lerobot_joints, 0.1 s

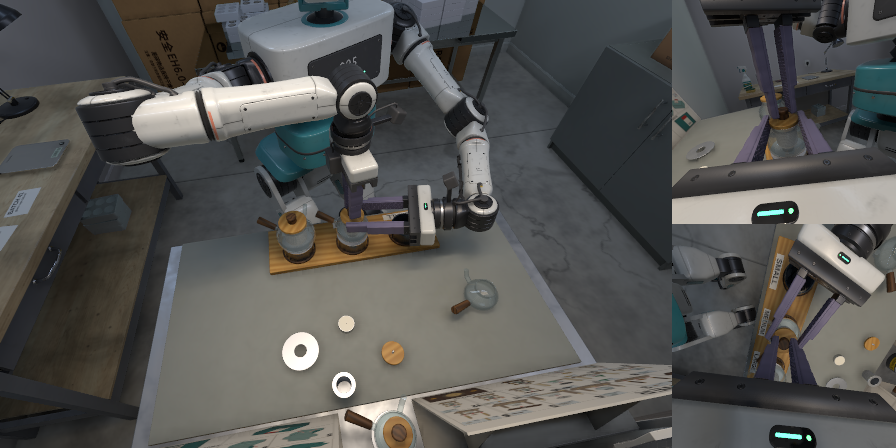R joints 121 44 -104 120 -67 86 3, 362 -163 150, 0 0 -100, 94 -35 0, 20. L joints 62 3 -69 57 -40 84 -90, 363 -162 123, -68 -72 -12, -73 68 0, 50. Torso joints 226. Base. Camera 692 -431 648, -51 34 -79, 61 79 -4
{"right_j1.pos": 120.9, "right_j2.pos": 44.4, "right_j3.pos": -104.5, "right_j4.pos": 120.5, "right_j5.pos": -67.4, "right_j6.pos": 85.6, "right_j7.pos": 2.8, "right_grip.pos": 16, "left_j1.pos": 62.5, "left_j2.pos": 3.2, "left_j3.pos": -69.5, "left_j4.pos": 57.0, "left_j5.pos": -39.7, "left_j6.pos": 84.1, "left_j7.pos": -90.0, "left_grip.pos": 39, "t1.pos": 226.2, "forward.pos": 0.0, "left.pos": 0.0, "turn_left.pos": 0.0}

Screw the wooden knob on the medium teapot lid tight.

{"right_j1.pos": 124.1, "right_j2.pos": 43.6, "right_j3.pos": -108.2, "right_j4.pos": 120.4, "right_j5.pos": -65.9, "right_j6.pos": 83.7, "right_j7.pos": 29.4, "right_grip.pos": 9, "left_j1.pos": 62.5, "left_j2.pos": 3.3, "left_j3.pos": -69.5, "left_j4.pos": 57.0, "left_j5.pos": -39.7, "left_j6.pos": 84.3, "left_j7.pos": -90.0, "left_grip.pos": 35, "t1.pos": 226.0, "forward.pos": 0.0, "left.pos": 0.0, "turn_left.pos": 0.0}
